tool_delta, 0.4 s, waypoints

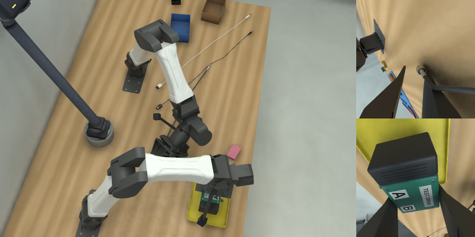R 161 1274 432, 5 93 37, -98 -3 21, 60. L -28 1324 569, -54 55 -64, 66 74 7, 30. Camera 2168, 4 88 48, 100 -4 0

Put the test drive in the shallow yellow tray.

R500501499500500501490 L486485461498499501502
